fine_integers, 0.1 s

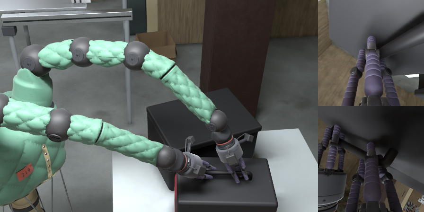R 667 395 1038, 31 69 -65, -40 -53 -75, 24. L 766 452 1032, 47 9 -88, -86 -16 -47, 24. Camera 1192 -529 2167, -50 61 -62, 77 63 0
66671,39467,103773,-21966,6358,-1407,2377,76585,45176,103237,-21015,17408,-4421,2418

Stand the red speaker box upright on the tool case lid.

66740,39550,105332,-21953,6487,-1449,0,76769,45148,104701,-21067,17374,-4400,0
